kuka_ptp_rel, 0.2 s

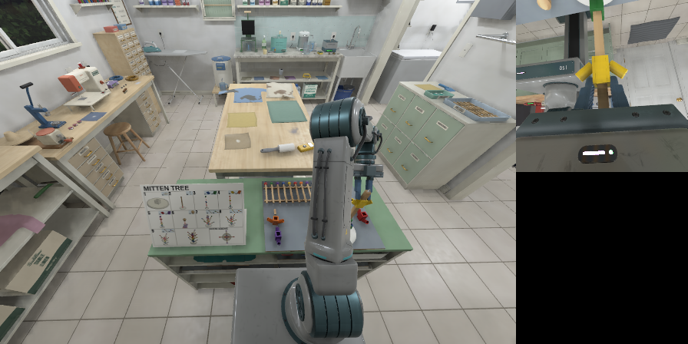R joints 0 42 -41 95 0 90 142, 378 -243 1081, -71 5 -70, -7 -100 0, 25. Torso joints 592. Base. Camera 4 149 1604, 69 -1 -72, -1 -100 0

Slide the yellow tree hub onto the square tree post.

PTP_REL {A1 0.87, A2 3.80, A3 1.25, A4 1.07, A5 2.04, A6 -4.35, A7 0.32}
GRIP(0.0)
